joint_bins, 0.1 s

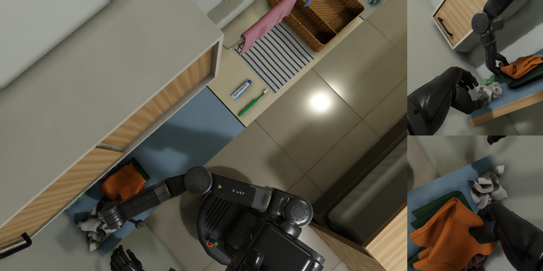R joints 98 -15 -90 47 76 -70 -34, 601 142 57, 38 -44 -81, 8 89 -44, 4, tips 18 40 123, 21 60 126, 4 59 125, -13 55 122, -28 57 109. L joints -8 13 21 140 40 -41 -13, 446 280 83, 75 -13 -65, -64 7 -76, 34, tips 14 -22 124, 21 -71 125, 4 -71 126, -13 -72 121, -28 -74 109. Torso joints 186. Base. Camera 380 -161 1179, 7 -10 -99, -82 -58 0

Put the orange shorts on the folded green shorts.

127 131 129 133 127 131 131 51 127 122 129 128 132 129 128 133 128 129 131 128 128 131 128 128 128 128 128 128 128 128 90 128 128 128 128 128 128 128 128 128 128 128 128 128 128 128 128 128 128 128
